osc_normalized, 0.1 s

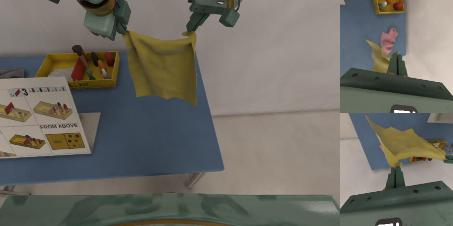R 539 -62 367, 36 37 -86, -36 90 24, 2. L 524 129 370, 62 -1 -78, 75 -29 59, 2. Base. Head 0 57. Camera 111 0 593, 54 0 -84, 0 -100 0

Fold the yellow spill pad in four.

[-0.041, -0.003, -0.002, -0.007, 0.015, -0.014, 1.00, -0.041, 0.000, 0.002, -0.007, 0.015, 0.000, 1.00, 0.000, 0.000, 0.000, 0.000, 0.000]
